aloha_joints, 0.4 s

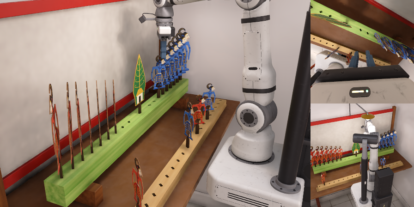R joints 15 3 98 0 78 -46, 479 -108 1155, 0 1 -100, 52 -86 0, 22. Torso joints 447. Base. Camera -90 1073 1468, 42 -82 -38, -89 -46 0
[0.257, 0.059, 1.711, 0.008, 1.369, -0.804, 0.20, 0.447, 0.000, 0.000, 0.000]

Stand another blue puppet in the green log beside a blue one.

[0.118, -0.158, 2.064, 0.009, 1.243, -0.104, 0.20, 0.447, 0.000, 0.000, 0.000]
